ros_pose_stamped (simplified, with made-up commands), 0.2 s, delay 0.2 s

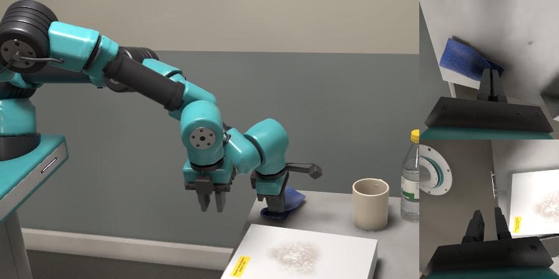R 727 -163 888, 0 14 -99, 100 4 1, 24. L 821 16 785, 4 21 -98, -4 -98 -21, 3. Camera 1155 -1371 1643, -30 85 -43, 95 29 -8
right_pose: {position: {x: 0.7265, y: -0.1626, z: 0.8879}, orientation: {x: -0.691, y: -0.719, z: -0.051, w: 0.048}}
right_gripper: {position: 0.0235}
left_pose: {position: {x: 0.8210, y: 0.0163, z: 0.7851}, orientation: {x: -0.994, y: 0.021, z: -0.020, w: 0.104}}
left_gripper: {position: 0.0026}

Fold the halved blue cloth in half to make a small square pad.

right_pose: {position: {x: 0.7265, y: -0.1627, z: 0.8879}, orientation: {x: -0.691, y: -0.719, z: -0.051, w: 0.048}}
left_pose: {position: {x: 0.8207, y: 0.0183, z: 0.7848}, orientation: {x: -0.993, y: 0.030, z: -0.022, w: 0.113}}
left_gripper: {position: 0.0012}
